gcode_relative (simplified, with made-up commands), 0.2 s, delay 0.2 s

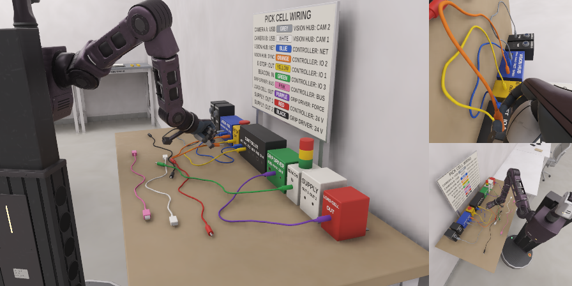R 126 -542 69, 9 -69 -72, 100 7 6, 3, tips 15 26 91, 16 46 91, 6 38 53, -9 36 47, -18 35 43. Base. Camera -941 -706 417, 94 15 -30, 15 -99 -2

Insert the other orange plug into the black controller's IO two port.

G91 G1 X3.9 Y-4.1 Z-2.0 A0.4 B-0.5 C5.9 S0.0
